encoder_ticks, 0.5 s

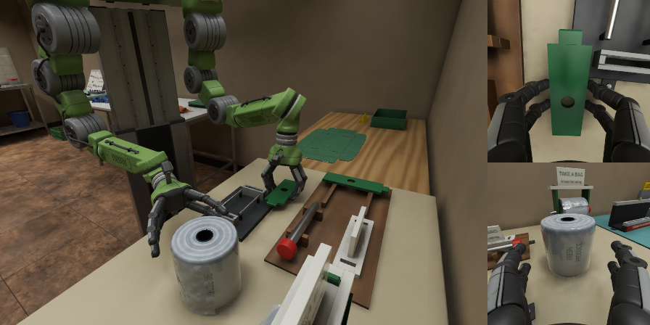R joints -25 -47 53 78 94 32 -17, 536 -112 79, 98 -5 -19, -5 -100 0, 126, tips 18 -74 147, 18 74 147, -18 74 147, -18 -74 147. L joints 5 -21 64 64 54 -132 71, 470 208 17, 4 -9 -100, -90 -43 0, 52, tips 18 33 146, 18 -35 146, -18 -36 146, -18 33 146. Torso joints 735. Base. Camera 921 -238 400, -75 51 -41, 58 81 -4
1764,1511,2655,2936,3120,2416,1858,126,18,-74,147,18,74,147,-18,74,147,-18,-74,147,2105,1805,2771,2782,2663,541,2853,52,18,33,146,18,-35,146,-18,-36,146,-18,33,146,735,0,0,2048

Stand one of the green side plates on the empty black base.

1764,1511,2655,2936,3120,2417,1858,126,18,-74,147,18,74,147,-18,74,147,-18,-74,147,2150,1770,2855,2778,2784,504,2867,34,18,1,134,18,10,127,-18,9,128,-18,-11,127,735,0,0,2048
